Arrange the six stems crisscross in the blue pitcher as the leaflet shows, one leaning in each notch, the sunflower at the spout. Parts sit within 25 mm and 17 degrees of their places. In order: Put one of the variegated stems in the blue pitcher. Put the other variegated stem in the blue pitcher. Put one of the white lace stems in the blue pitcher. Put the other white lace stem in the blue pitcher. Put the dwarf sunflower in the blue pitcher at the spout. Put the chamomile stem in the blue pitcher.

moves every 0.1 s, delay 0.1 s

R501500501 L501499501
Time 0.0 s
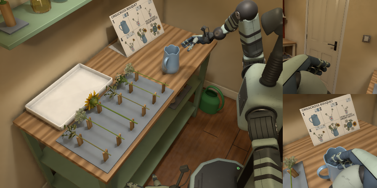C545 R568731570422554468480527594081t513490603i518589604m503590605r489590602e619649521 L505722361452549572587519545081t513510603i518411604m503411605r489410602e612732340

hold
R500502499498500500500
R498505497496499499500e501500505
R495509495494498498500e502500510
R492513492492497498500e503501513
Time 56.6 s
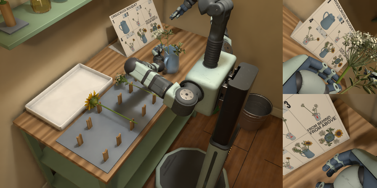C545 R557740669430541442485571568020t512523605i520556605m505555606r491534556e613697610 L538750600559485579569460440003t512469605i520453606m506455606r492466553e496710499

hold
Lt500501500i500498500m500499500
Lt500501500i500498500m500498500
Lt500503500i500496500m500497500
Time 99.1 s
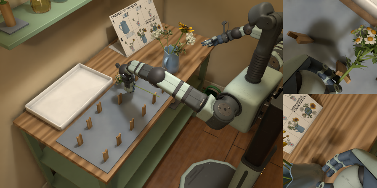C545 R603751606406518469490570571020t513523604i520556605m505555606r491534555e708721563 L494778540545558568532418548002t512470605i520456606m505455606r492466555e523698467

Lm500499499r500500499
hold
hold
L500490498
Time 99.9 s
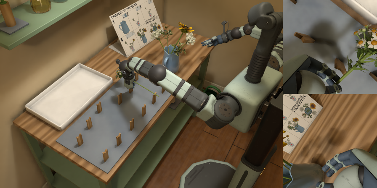C545 R603751607406518469490570571020t513523604i520556605m505555606r491534555e708721563 L494769541543556571534417544003t512470604i520456605m505454605r492466554e524694465

L508457509515501510500
L509457514516501511500
L509459517517501511500
L508461520517502511500
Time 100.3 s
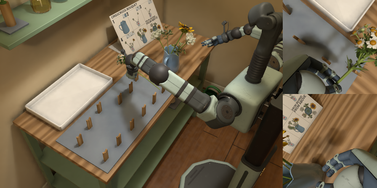C545 R603751606406517469490570571020t513523604i520556605m505555606r491534555e708721563 L497751546537545581547416525003t512470604i520456605m505454605r492466554e524683454

L507462521516502511500
L506463522516501511500
L506465523516500512500
L507467525516500512500
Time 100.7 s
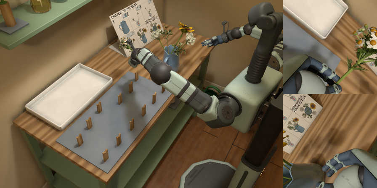C545 R603751606406518469490570571020t513523604i520556605m505555606r491534555e708721563 L500735556532530590561421505003t512470604i520456605m505454605r492466554e525679450

L508468527516500512500
L510471527515500512500
L513472527516500513500
L516475526516500513500
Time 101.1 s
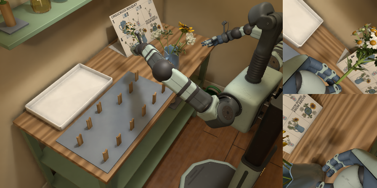C545 R603751606406518469490570571020t513523604i520556605m505555606r491534555e708721563 L503721568528515595574434489003t512470604i520456605m505454605r492466554e527677453

L520478525516500512500
L525481522516501511500
L527486518515501510500
L523491512512500508500
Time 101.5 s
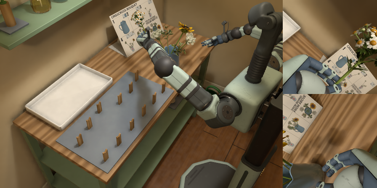C545 R603751607406518469490570571020t513523604i520556605m505555606r491534555e708721563 L512712578528498596584451475003t512470604i520456605m505454605r492466554e529678459

L517494507508500505500
L509496503505500502500
L503498499
hold
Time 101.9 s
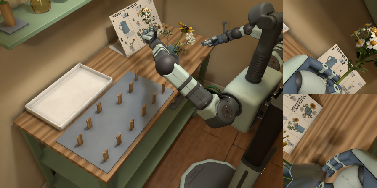C545 R603751607406518469490570571020t513523604i520556605m505555606r491534555e708721563 L519710582528490595586459470003t512470604i520456605m505454605r492466554e530679463

hold
hold
hold
L513499500503501503500
L528499502507503505500
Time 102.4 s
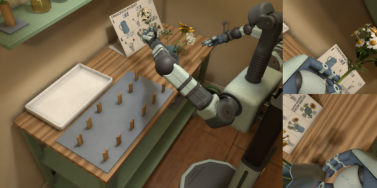C545 R603751606406518469490570571020t513523604i520556605m505555606r491534555e708721563 L518710581528490595586459470003t512470604i520456605m505454605r492466554e530679463

L542501504512504505500e507505516
L546504505515505504500
L534513503512504503500
L516523501507502501500
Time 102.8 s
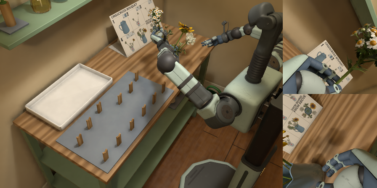C545 R603751606406518469490570571020t513523604i520556605m505555606r491534555e708721563 L534710583534478591587470461003t512470604i520456605m505453605r492466554e533681468

L504529499503501499500
L499531498501501498500
L500530499501501496500
L502530500501502495500
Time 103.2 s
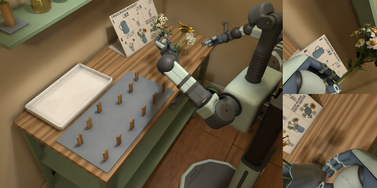C545 R602751606406518469490570571020t513523604i520556605m505555606r491534555e708721563 L538721584536472589586472457003t512470604i520456605m505453605r492466554e533688474

L503529501502502494500
L504528502502501494500
L506527502502501495500
L508524502502500497500
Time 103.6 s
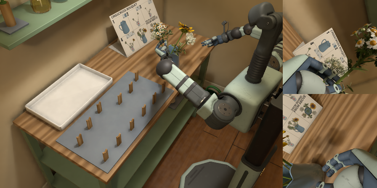C545 R603751607406518469490570571020t513523604i520556605m505555606r491534555e708721563 L539734585535468588583466455003t512470604i520456605m505453605r492466554e532698479

L510522502502499500500
L511520502502499502500
L511518502502499502500
L510514502502499502500
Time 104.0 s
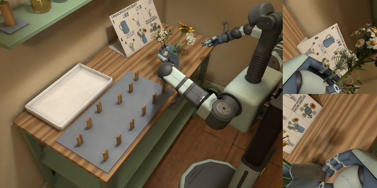C545 R603751606406518469490570571020t513523604i520556605m505555606r491534555e708721563 L542744587534465587582466455003t512470604i520456605m505453605r492466554e535707485

L508512501501499502500e510511510
L506510501501499502500
hold
hold
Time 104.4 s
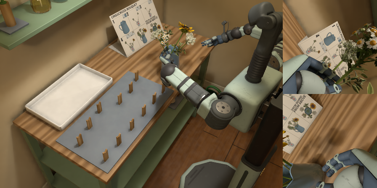C545 R603751606406518469490570571020t513523604i520556605m505555606r491534555e708721563 L546749588534464587584469455003t512470604i520456605m505453605r492466554e539712489

L500499498
hold
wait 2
Lt501499500i500501500
Lt501500500i500501500
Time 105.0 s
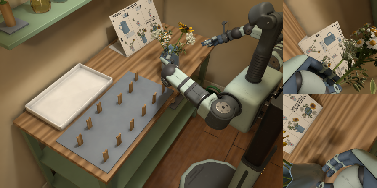C545 R603751606406518469490570571020t513523604i520556605m505555606r491534555e708721563 L546750588533464587584470455003t512470604i520456605m505453605r492466554e539712489

Lt500501500i500499500m500499500
hold
Lt500501500i500498500m500498500
Lt500502500i500498500m500498500
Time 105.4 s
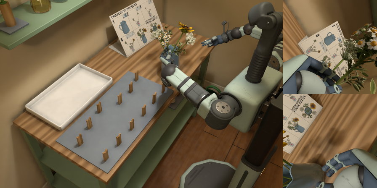C545 R603751606406518469490570571020t513523604i520556605m505555606r491534555e708721563 L546750588533464587584470455005t512471604i520455606m505453605r492466554e539712489

Lt500505500i500493500m500494500
Lt500506500i500491500m500493500r500500501
Lt500504500
hold
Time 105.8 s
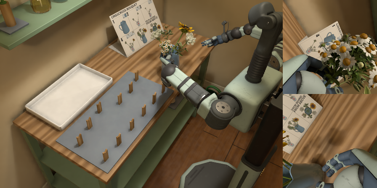C545 R603751606406518469490570571020t513523604i520556605m505555606r491534555e708721563 L546750588533464587584470455016t512476604i520448605m505447605r492466554e539712489

hold
hold
L500499498
hold
